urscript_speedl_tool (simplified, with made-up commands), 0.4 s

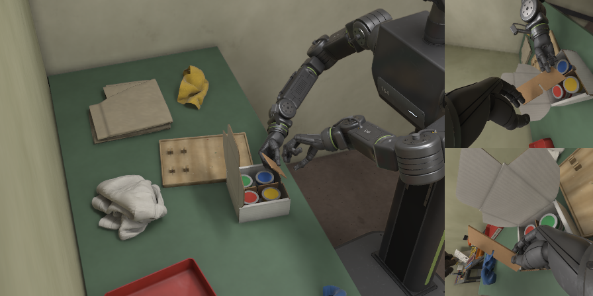R 154 1231 1300, 31 1 -95, -81 53 -26, 0, tips 12 35 105, 19 47 105, 5 46 106, -9 36 47, -18 35 43. L 186 1134 1203, -56 76 -34, 65 15 -74, 21, tips 13 -22 104, 20 -55 106, 5 -55 105, -8 -34 56, -18 -32 50. Base. Camera 1371, 0 67 74, 100 0 0

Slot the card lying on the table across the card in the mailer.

right: speedl(in_tool([0.003, 0.027, -0.028, -0.23, -0.59, -0.21]), a=5)
right: rq_move(255)
right: set_thumb([0.000, 0.000, 0.000])
right: set_index([0.000, 0.000, 0.000])
right: set_middle([0.000, 0.000, 0.000])
right: set_ring([0.000, 0.000, 0.000])
right: set_little([0.000, 0.000, 0.000])
left: speedl(in_tool([-0.003, -0.016, 0.035, -0.16, 0.42, -0.53]), a=5)
left: rq_move(206)
left: set_thumb([0.000, -0.008, -0.001])
left: set_index([0.000, 0.007, -0.001])
left: set_middle([0.000, 0.004, -0.001])
left: set_ring([0.000, 0.000, 0.000])
left: set_little([-0.001, -0.003, -0.001])
set_base([0.000, 0.000, 0.000])
